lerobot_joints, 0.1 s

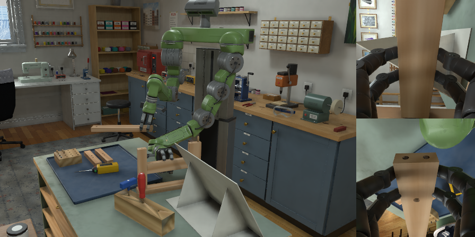R joints -22 -37 84 71 98 157 95, 418 -122 208, 11 -19 -98, 84 54 -1, 42, tips 18 -28 144, 18 30 145, -18 30 146, -18 -28 146. L joints -34 22 -6 55 55 105 -104, 584 159 123, 61 79 1, 1 0 -100, 42, tips 18 32 144, 18 -27 144, -18 -27 144, -18 31 144. Torso joints 795. Base. Camera 1688 1002 747, -78 -56 -28, -58 81 2
{"right_j1.pos": -21.6, "right_j2.pos": -36.5, "right_j3.pos": 84.2, "right_j4.pos": 70.9, "right_j5.pos": 98.3, "right_j6.pos": 157.0, "right_j7.pos": 94.8, "right_grip.pos": 33, "right_thumb_x.pos": 18.3, "right_thumb_y.pos": -28.0, "right_thumb_z.pos": 144.4, "right_index_x.pos": 18.4, "right_index_y.pos": 30.2, "right_index_z.pos": 145.2, "right_middle_x.pos": -18.4, "right_middle_y.pos": 30.2, "right_middle_z.pos": 145.8, "right_ring_x.pos": -18.4, "right_ring_y.pos": -28.1, "right_ring_z.pos": 145.5, "left_j1.pos": -34.1, "left_j2.pos": 22.5, "left_j3.pos": -6.5, "left_j4.pos": 55.0, "left_j5.pos": 55.1, "left_j6.pos": 105.2, "left_j7.pos": -103.7, "left_grip.pos": 34, "left_thumb_x.pos": 17.7, "left_thumb_y.pos": 31.5, "left_thumb_z.pos": 144.2, "left_index_x.pos": 18.4, "left_index_y.pos": -26.8, "left_index_z.pos": 143.9, "left_middle_x.pos": -18.4, "left_middle_y.pos": -27.0, "left_middle_z.pos": 143.6, "left_ring_x.pos": -18.4, "left_ring_y.pos": 31.3, "left_ring_z.pos": 144.2, "t1.pos": 795.3, "forward.pos": 0.0, "left.pos": 0.0, "turn_left.pos": 0.0}

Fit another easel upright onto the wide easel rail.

{"right_j1.pos": -27.2, "right_j2.pos": -27.9, "right_j3.pos": 87.0, "right_j4.pos": 60.5, "right_j5.pos": 95.7, "right_j6.pos": 159.0, "right_j7.pos": 94.0, "right_grip.pos": 22, "right_thumb_x.pos": 18.3, "right_thumb_y.pos": 18.1, "right_thumb_z.pos": 119.4, "right_index_x.pos": 18.4, "right_index_y.pos": -31.3, "right_index_z.pos": 98.1, "right_middle_x.pos": -18.4, "right_middle_y.pos": -31.7, "right_middle_z.pos": 95.8, "right_ring_x.pos": -18.4, "right_ring_y.pos": 33.1, "right_ring_z.pos": 98.4, "left_j1.pos": -34.2, "left_j2.pos": 22.8, "left_j3.pos": -7.1, "left_j4.pos": 54.7, "left_j5.pos": 55.1, "left_j6.pos": 105.3, "left_j7.pos": -103.1, "left_grip.pos": 22, "left_thumb_x.pos": 18.0, "left_thumb_y.pos": -17.1, "left_thumb_z.pos": 119.7, "left_index_x.pos": 22.4, "left_index_y.pos": 31.2, "left_index_z.pos": 102.8, "left_middle_x.pos": -14.4, "left_middle_y.pos": 30.4, "left_middle_z.pos": 99.8, "left_ring_x.pos": -14.4, "left_ring_y.pos": -31.8, "left_ring_z.pos": 99.1, "t1.pos": 796.3, "forward.pos": 0.0, "left.pos": 0.0, "turn_left.pos": 0.0}
